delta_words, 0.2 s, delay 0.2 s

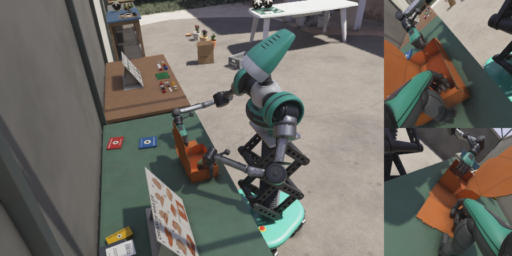R -139 1121 1604, 3 99 -13, 28 -13 -95, 30, tips 15 16 107, 16 78 108, 6 44 74, -10 40 66, -21 39 60. L 3 1102 1279, 3 100 -6, 32 -7 -95, 48, tips 15 -16 125, 22 -80 125, 4 -78 126, -13 -78 121, -28 -80 109. Base. Camera 1122, -4 53 85, 100 8 0

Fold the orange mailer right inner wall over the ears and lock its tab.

R right 4 down 4 near 13 tipright 1 close 1t501501500i500500500m501500500r500500500l500499500 L right 4 down 15 near 4 tipnear 1 tipright 2 open 3t500500500i500499500m500494503r500500500l500500500
